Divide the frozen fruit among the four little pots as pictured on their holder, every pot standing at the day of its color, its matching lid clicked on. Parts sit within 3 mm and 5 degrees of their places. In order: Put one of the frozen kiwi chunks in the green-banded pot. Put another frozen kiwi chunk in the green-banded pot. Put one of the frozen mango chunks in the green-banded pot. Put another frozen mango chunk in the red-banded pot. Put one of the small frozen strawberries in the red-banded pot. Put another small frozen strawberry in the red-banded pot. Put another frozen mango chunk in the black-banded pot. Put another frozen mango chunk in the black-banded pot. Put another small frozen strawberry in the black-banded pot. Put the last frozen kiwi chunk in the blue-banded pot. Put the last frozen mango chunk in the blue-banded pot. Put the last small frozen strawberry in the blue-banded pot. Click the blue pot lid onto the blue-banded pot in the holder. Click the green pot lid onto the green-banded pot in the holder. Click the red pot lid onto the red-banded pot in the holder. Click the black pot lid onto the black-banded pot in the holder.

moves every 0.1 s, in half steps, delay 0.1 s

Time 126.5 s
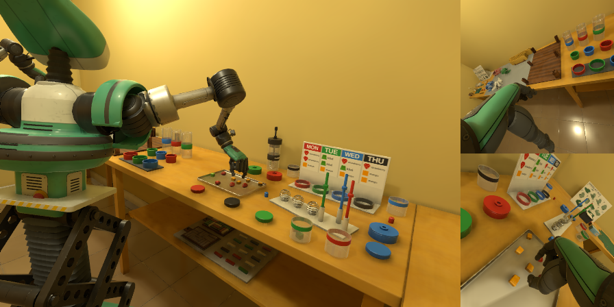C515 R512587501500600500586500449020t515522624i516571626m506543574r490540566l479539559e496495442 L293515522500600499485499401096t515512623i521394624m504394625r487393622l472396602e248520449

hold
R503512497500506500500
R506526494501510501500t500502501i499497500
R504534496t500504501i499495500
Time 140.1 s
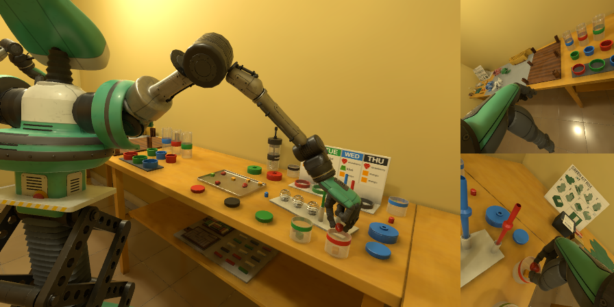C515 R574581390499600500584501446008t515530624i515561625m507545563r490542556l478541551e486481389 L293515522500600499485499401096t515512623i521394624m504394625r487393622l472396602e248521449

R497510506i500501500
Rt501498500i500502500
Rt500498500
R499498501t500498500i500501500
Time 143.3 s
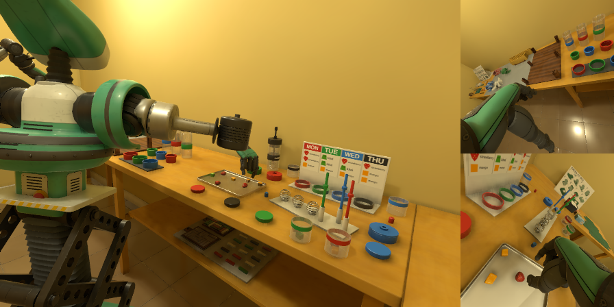C515 R520582490500600499572500431021t516522625i515571626m506543574r490540566l479539560e503527423 L293515522500600499486499401096t515512623i521394624m504394625r487393622l472396602e248521449

R493536516e496516518
R496534507e497514511
R499516504
hold
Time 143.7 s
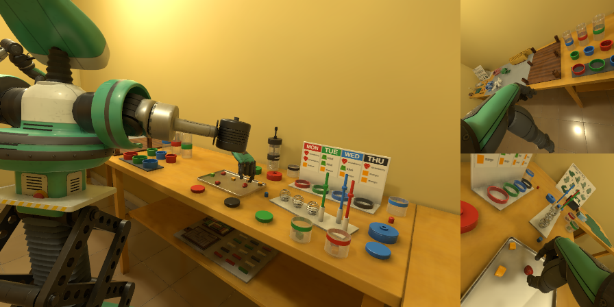C515 R519588492500600500572500431021t516522625i515571626m506543574r490540566l479539560e502529426 L293515522500600499485499401096t515512623i521394624m504394625r487393622l472396602e248520449

hold
R499502499
R499514499
R499528499t500505500i500497500
R499532499499498501500t500507500i500494500
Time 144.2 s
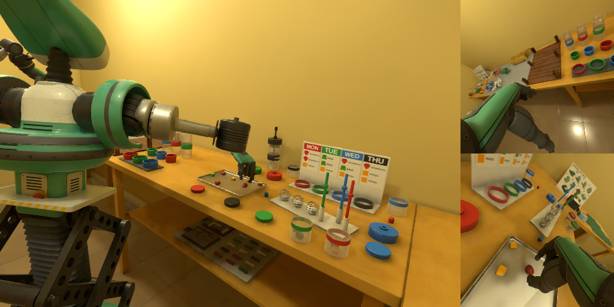C515 R519590492500600500572500431020t516522625i515571626m506543574r490540566l479539560e502530426 L293515522500600499485499401096t515512623i521394624m504394625r487393622l472396602e248520449

R497530500
R500518500t500506500i500494500
R500506500t500506500i500494500
Rt500506500i500494500
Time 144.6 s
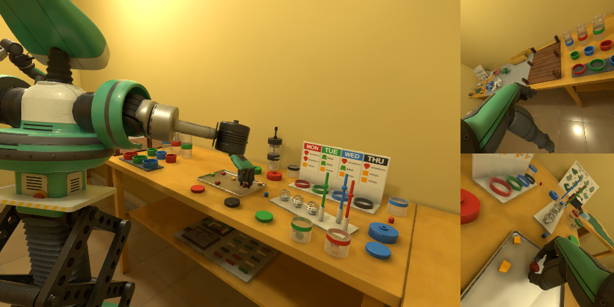C515 R518595492499600499573500431010t515529625i516565626m506544574r490540566l479539560e501531426 L293515522500600499485499401096t515512623i521394624m504394625r487393622l472396602e248520449

Rt500503499i500497499
Rt500507498i501493498r500500499l500500499
Rt500511496i501490496m500500497r500500497l500500498
Rt501514496i502488496l501500497
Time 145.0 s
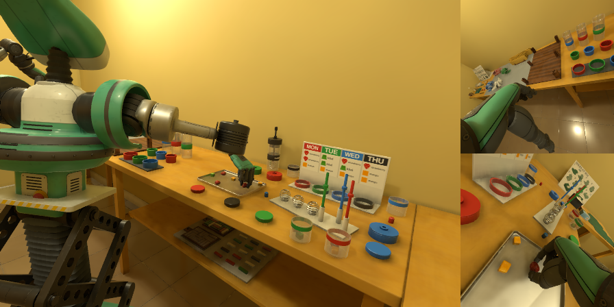C515 R518595492499600500573500431008t515530625i516563626m506544574r490540566l479539559e501531426 L293515522500600499485499401096t515512623i521394624m504394625r487393622l472396602e248520449

Rr500500497
Rm500500497r500500497l501501497
Ri501489497m500500497r500500497
R501500499m500500497r500500497l500500498
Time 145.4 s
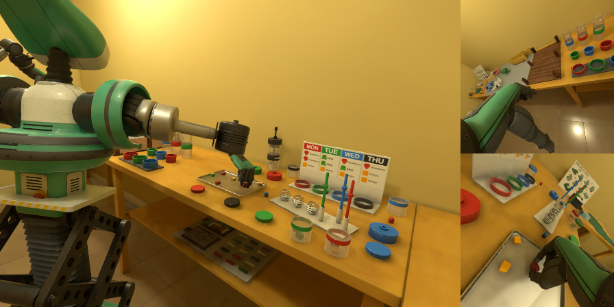C515 R518595492499600499573500431007t515531625i516562625m506544570r490540562l479540556e501531426 L293515522500600499486499401096t515512623i521394624m504394625r487393622l472396602e248520449

R501484499m500500497r500500497l500500498
R501460499
R504440493t501511497i501490497m500500497r500501497l500501498
R508432480t501507498i501494498m500500497
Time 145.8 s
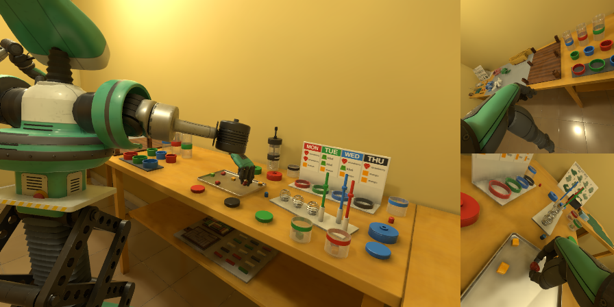C515 R519589492499600499573500432006t515532625i515562625m506544567r490540559l479540553e502528425 L293515522500600499485499401096t515512623i521394624m504394625r487393622l472396602e248520449

R520440460500498500500t501506499i501495499m500501498r499502499
R530456442500496500500m500500501r499501501l500500501
R540476426500496500500
R545490415500496500500t501506498
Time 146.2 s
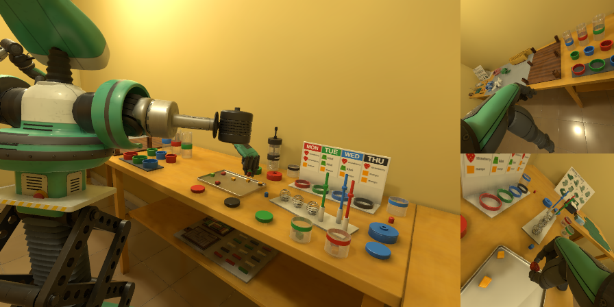C515 R524578482500600500574500433007t515531625i516563626m506544565r490542558l479541553e503515413 L293515522500600499485499401096t515512623i521394624m504394625r487393622l472396602e248520449

R548496410500494500500
R548498410499494501500t501507498i501492498
R548498410499496501500t501508498i501491497
R550496411500496500500t501509498i501490497m500501499r500501499l500501499e469444446
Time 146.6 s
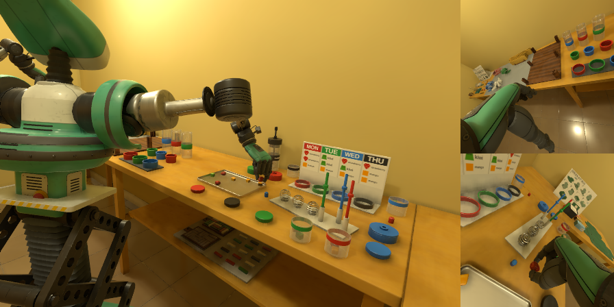C515 R534578463499600499577500436007t515532624i516563626m506544566r490542558l478541553e498497400 L293515522500600499486499401096t515512623i521394624m504394625r487393622l472396602e248520449

R550498411500494500500t501511497i501489497m500501498r500501498l500501498e468454450
R550498408t502512497i502489497e468460456
R550498408500496500500t502513496i502488496m500500498e468466462
R550496411500496500500e470470465
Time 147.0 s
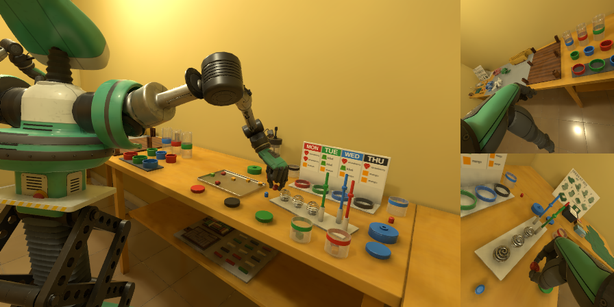C515 R545578443499600500579501438007t515532625i516562626m506545564r490543557l478542552e491488389 L293515522500600499485499401096t515512623i521394624m504394625r487393622l472396602e248520449

R548498410499494499500r500500499e472476469
R550498408e475482472
R548498410500496500500
R550498411500496500500
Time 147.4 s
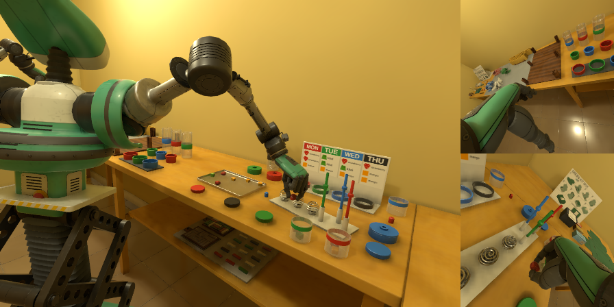C515 R556577423499600500581501441006t515532624i515562625m506545563r490543556l478542551e485484383 L293515522500600499485499401096t515512623i521394624m504394625r487393622l472396602e248520449

R548498410500494500500
R548498410
R548498410499496499500e493510482
R548498412499496499500e496516482
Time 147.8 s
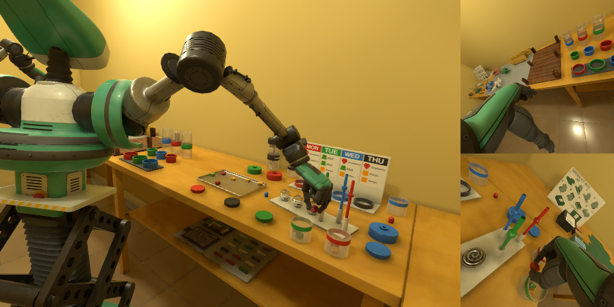C515 R567577403498600500583501444006t515532624i515562625m506545563r490543556l478542551e483484379 L293515522500600499485499401096t515512623i521394624m504394625r487393622l472396602e248520449

R540500426499496499500
R530504445
R517504469500498500500
R506500489t500508498i501492498
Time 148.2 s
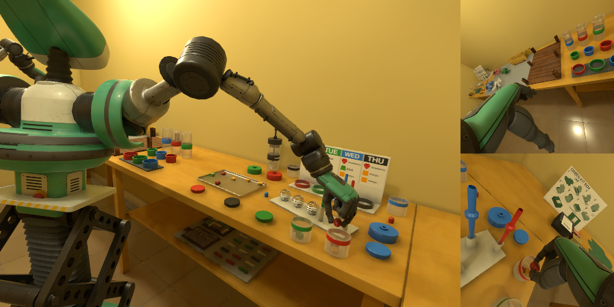C515 R574578389499600499584501446006t515532624i515562625m506545563r490543556l478542551e483487378 L293515522500600499485499401096t515512623i521394624m504394625r487393622l472396602e248520449

Rt500505499i501495499m500500501r500500501
Ri501494499m500500502r500500502l501499501
Rm500500503l501499502
Rr500499502
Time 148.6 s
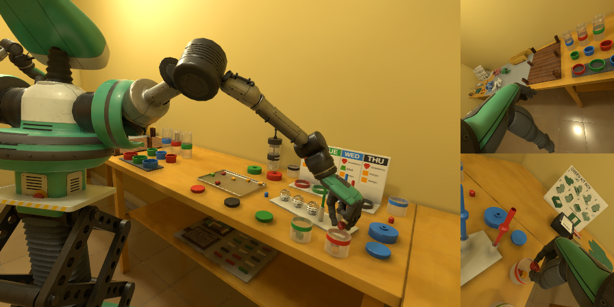C515 R575578388499600500585501447007t515531625i516563626m506545564r490542557l478541552e483487377 L293515522500600499485499401096t515512623i521394624m504394625r487393622l472396602e248520449

R501502501
R507510501
R511518500t500504499i500496499
R513522501500500497500t500501500i500499500
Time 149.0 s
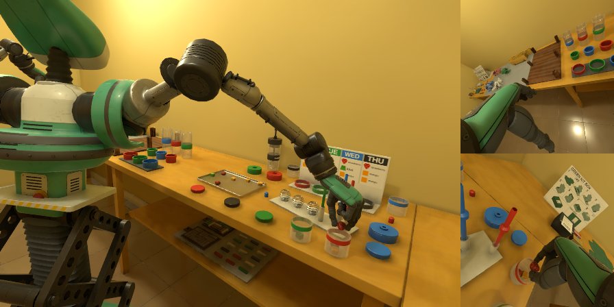C515 R576579388499600500585501447008t515531625i516563626m506545566r490541559l479541553e484489378 L293515522500600499485499401096t515512623i521394624m504394625r487393622l472396602e248520449

R510520501t500499500i500501500
R507510499t500499500i500501500
Rt500498500i500502500
Rt500498500i500503500
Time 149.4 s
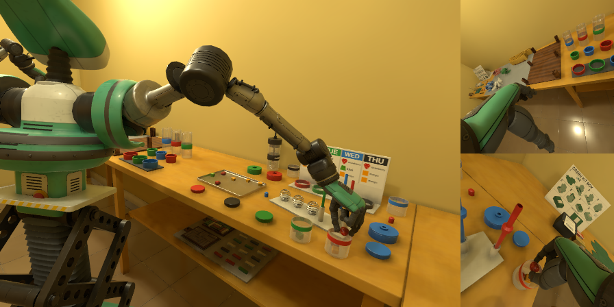C515 R578582388500600499585500447010t515529625i516564626m506545566r490541559l479541553e486490379 L293515522500600499485499401096t515512623i521394624m504394625r487393622l472396602e248520449

R497498503
R489486514t501493500i500509500m500500502r500500502l500500502
R477474531m500499505l500500503
R460480557t500495499i499504499e486478497
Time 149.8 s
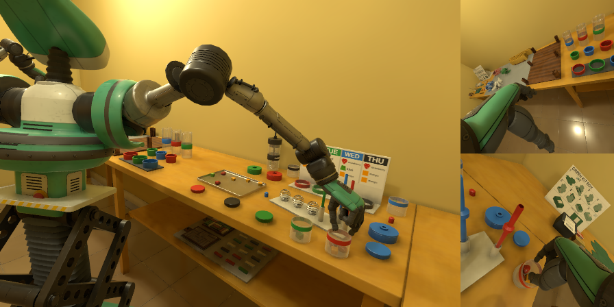C515 R576581391500600499585500447017t515525625i516570626m506545567r490541560l478540554e484488379 L293515522500600499485499401096t515512623i521394624m504394625r487393622l472396602e248520449

R445492578m500499505r500500502l500500503e490482501
R439500589m500500504e496484507
R439502592m500500502r500500502e500486511
R441502590m500500502r500500502l500500501e504492513
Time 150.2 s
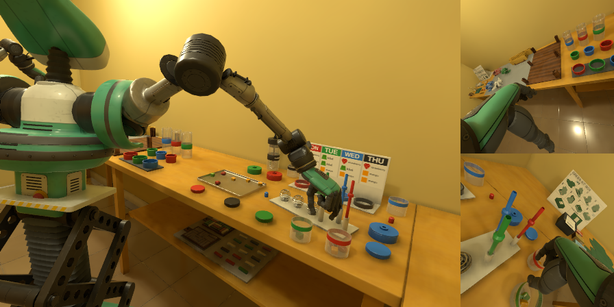C515 R564579407501600499585499447021t515522624i515572625m506543573r490541562l478540557e483484380 L293515522500600499486499401096t515512623i521394624m504394625r487393622l472396602e248520449

R441502590501498501500r500500502e510500516
R443502593r500500502e516506518
R448502595l501499501e523512523
R449502596r500499501e528518528
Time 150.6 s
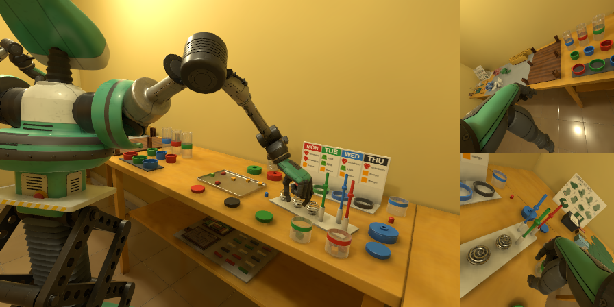C515 R552579428501600500585499447021t515522624i515572625m506543574r490541565l478540558e486485384 L293515522500600499485499401096t515512623i521394624m504394625r487393622l472396602e248520449

R452500596r500499501e531524534
R453502598500498500500l500499501e535534538
R456502600e537542542
R460500599e538550550
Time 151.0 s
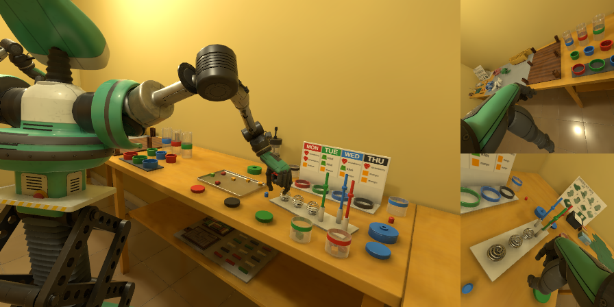C515 R541579449501600500585499448021t515522624i515572625m506543574r490540566l479539559e494491393 L293515522500600499485499401096t515512623i521394624m504394625r487393622l472396602e248520449

R462502600
R465500603
R467502603
R470502603
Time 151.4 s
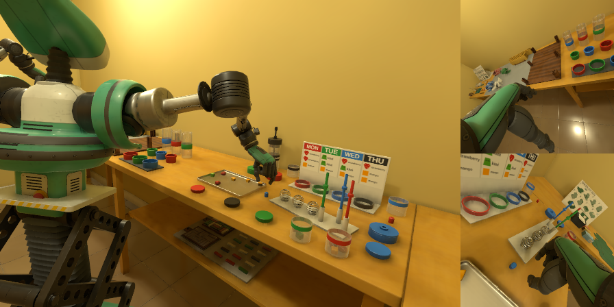C515 R533579471500600500585499448021t515522624i515572625m506543574r490540566l478539560e501506406 L293515522500600499486499401096t515512623i521394624m504394625r487393622l472396602e248520449

R473502603500498500500
R474500605
R474504602
R477512593e484566589
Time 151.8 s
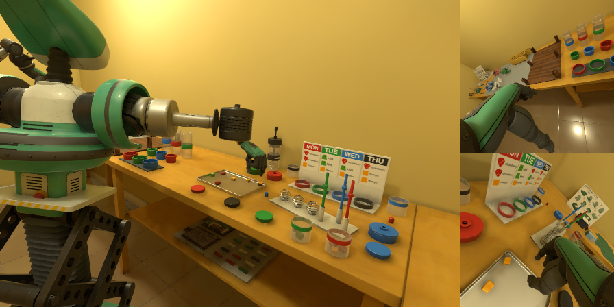C515 R527579494500600499586500449021t515522624i515572625m506543574r490540566l478539560e502527424 L293515522500600499485499401096t515512623i521394624m504394625r487393622l472396602e248520449

R480524579e480548576
R489536551
R494542523
R500528506
